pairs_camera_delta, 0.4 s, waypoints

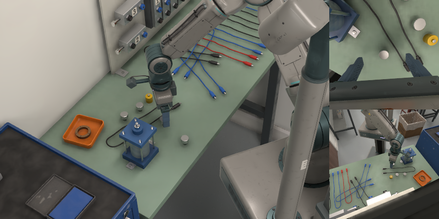R -6 7 1722, 5 68 73, -21 -71 67, 91. Base. Camera 1336, -5 -67 -74

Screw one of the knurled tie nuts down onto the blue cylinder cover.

position x=+1 y=+20 z=+23 rotation rx=+0.0 ry=+0.0 rz=+0.1 grip=-52 | base forward=+0 left=+0 turn_left=+0.0
